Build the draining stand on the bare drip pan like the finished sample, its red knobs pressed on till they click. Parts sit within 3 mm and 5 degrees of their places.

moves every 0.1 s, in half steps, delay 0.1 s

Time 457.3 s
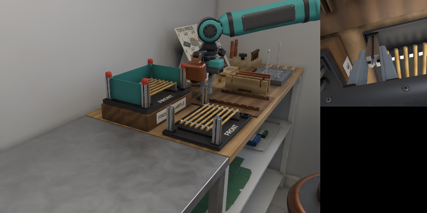C521 R541588521500600500583500444019

hold
hold
R502488499
R502474499
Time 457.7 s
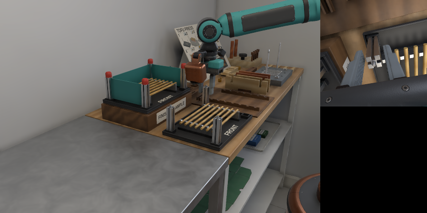C521 R541589522500600500583500444032

R503452501
R504430502
R504420514498500501504
R501426531
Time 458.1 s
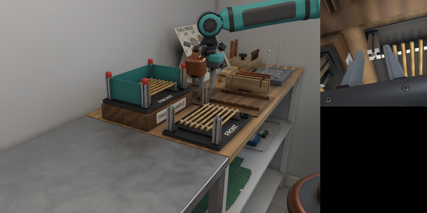C521 R541582522500600500583500444034

R500444558
R499464588
R497482615
R499490631
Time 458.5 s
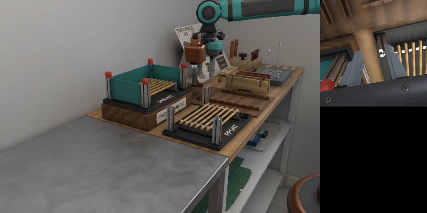C521 R540573531500600499583500444036

R499494638502498499500
R498494641
R498496641
R498496643
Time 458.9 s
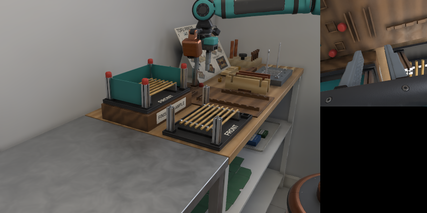C521 R540573552500600499583500445036

R498494643
R498496643
R497494641501498502500
R499496637
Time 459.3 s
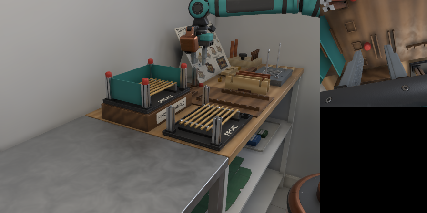C521 R539572574500600500584500445036

R499500625
R501510604
R501522575
R502528547
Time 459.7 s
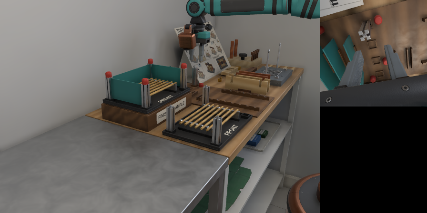C521 R538573593500600499584500446036

R502526522
R502518511
R502506503
hold
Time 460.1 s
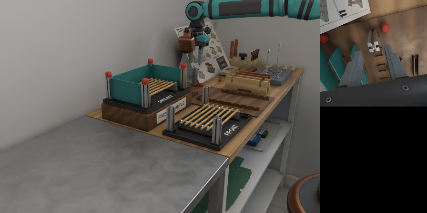C521 R538577597500600500584500446036

hold
R502512499
R502526499
R503542498
R503550498
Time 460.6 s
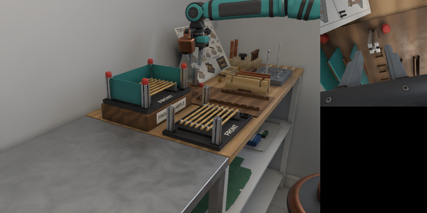C521 R538579597500600500584500446036

R502548499
R503542501
R503528501
hold
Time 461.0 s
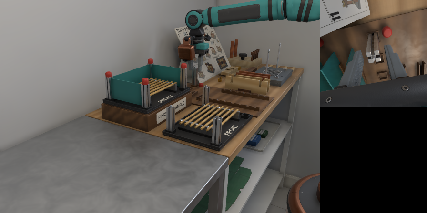C521 R538587597500600500584500446036

hold
hold
R502496499500500500464
hold
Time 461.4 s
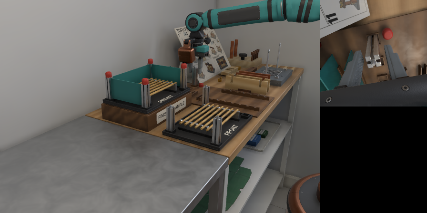C521 R538589597500600500584500446036

hold
hold
R503494501
R503482501
R503464498
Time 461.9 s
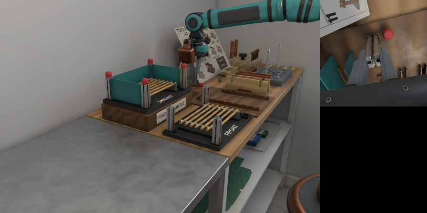C521 R538589597500600500584500446019

R506436491
R510414479
R518410458
R528420432
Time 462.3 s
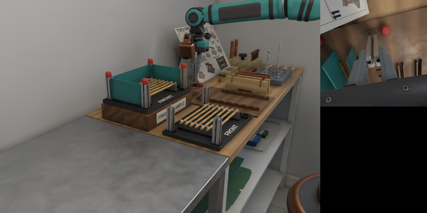C521 R538581596500600500584500446019

R537448407
R545470385
R549490373
R550500368
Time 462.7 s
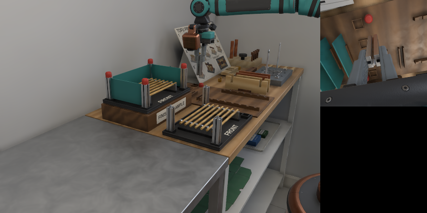C521 R543572584500600500584500446019

R552506367
R552506367
R554506365
R554506365499502498500
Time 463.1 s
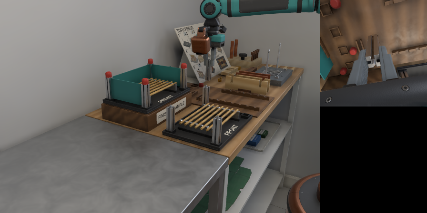C521 R550573563500600501584500446019

R552508366
R552508366
R551508366498502501500
R552506365
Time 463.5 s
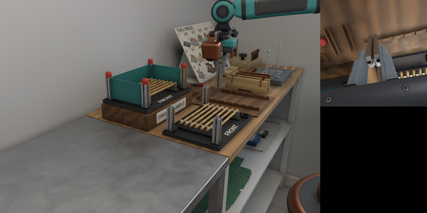C521 R558574542501600501584500445019

R552506365
R553506366
R551506367
R550508373
